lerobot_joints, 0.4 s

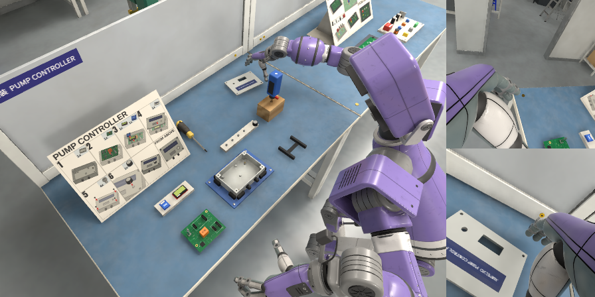R joints 110 48 -76 63 57 -59 45, 706 -380 58, 4 4 -100, 92 -39 2, 96, tips 15 -25 116, 21 118 116, 4 120 117, -12 120 114. L joints -35 50 120 128 91 -88 89, 275 499 318, 67 -33 -66, -28 -94 18, 96, tips 15 12 123, 21 -106 124, 4 -106 125, -13 -107 122. Torso joints 334. Base. Camera 236 699 1006, 32 -51 -80, -86 -51 -2
{"right_j1.pos": 110.0, "right_j2.pos": 47.6, "right_j3.pos": -76.2, "right_j4.pos": 63.0, "right_j5.pos": 56.5, "right_j6.pos": -58.8, "right_j7.pos": 45.0, "right_grip.pos": 100, "right_thumb_x.pos": 15.1, "right_thumb_y.pos": -25.3, "right_thumb_z.pos": 115.7, "right_index_x.pos": 20.9, "right_index_y.pos": 118.4, "right_index_z.pos": 116.3, "right_middle_x.pos": 4.1, "right_middle_y.pos": 119.9, "right_middle_z.pos": 117.0, "right_ring_x.pos": -12.4, "right_ring_y.pos": 119.7, "right_ring_z.pos": 113.8, "left_j1.pos": -35.1, "left_j2.pos": 49.8, "left_j3.pos": 120.0, "left_j4.pos": 128.2, "left_j5.pos": 91.0, "left_j6.pos": -88.1, "left_j7.pos": 88.7, "left_grip.pos": 100, "left_thumb_x.pos": 15.0, "left_thumb_y.pos": 12.0, "left_thumb_z.pos": 123.1, "left_index_x.pos": 21.1, "left_index_y.pos": -105.6, "left_index_z.pos": 124.2, "left_middle_x.pos": 4.0, "left_middle_y.pos": -106.2, "left_middle_z.pos": 125.3, "left_ring_x.pos": -12.6, "left_ring_y.pos": -106.9, "left_ring_z.pos": 121.5, "t1.pos": 334.4, "forward.pos": 0.0, "left.pos": 0.0, "turn_left.pos": 0.0}

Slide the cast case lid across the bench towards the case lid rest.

{"right_j1.pos": 110.0, "right_j2.pos": 40.2, "right_j3.pos": -76.4, "right_j4.pos": 53.2, "right_j5.pos": 53.7, "right_j6.pos": -58.0, "right_j7.pos": 47.1, "right_grip.pos": 100, "right_thumb_x.pos": 15.8, "right_thumb_y.pos": -26.0, "right_thumb_z.pos": 115.3, "right_index_x.pos": 21.0, "right_index_y.pos": 118.1, "right_index_z.pos": 116.8, "right_middle_x.pos": 4.5, "right_middle_y.pos": 120.4, "right_middle_z.pos": 116.4, "right_ring_x.pos": -12.4, "right_ring_y.pos": 119.1, "right_ring_z.pos": 113.6, "left_j1.pos": -35.1, "left_j2.pos": 49.8, "left_j3.pos": 120.0, "left_j4.pos": 128.2, "left_j5.pos": 91.1, "left_j6.pos": -88.1, "left_j7.pos": 88.6, "left_grip.pos": 100, "left_thumb_x.pos": 15.0, "left_thumb_y.pos": 12.0, "left_thumb_z.pos": 123.1, "left_index_x.pos": 21.1, "left_index_y.pos": -105.6, "left_index_z.pos": 124.2, "left_middle_x.pos": 4.0, "left_middle_y.pos": -106.2, "left_middle_z.pos": 125.3, "left_ring_x.pos": -12.6, "left_ring_y.pos": -106.9, "left_ring_z.pos": 121.5, "t1.pos": 334.4, "forward.pos": -0.1, "left.pos": 0.1, "turn_left.pos": 0.0}
